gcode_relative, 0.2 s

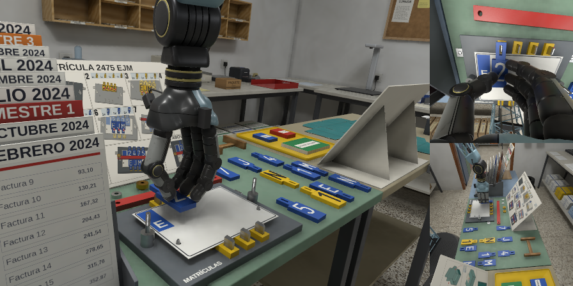R 601 275 83, 0 -1 -100, 24 -97 1, 12, tips 0 -19 176, 30 16 178, 0 16 178, -30 17 178. Base. Camera 97 511 335, 82 -49 -29, -49 -87 9

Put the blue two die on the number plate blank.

G91 G1 X0.2 Y0.3 Z-4.3 A0.4 B-0.2 C-0.5 S0.0
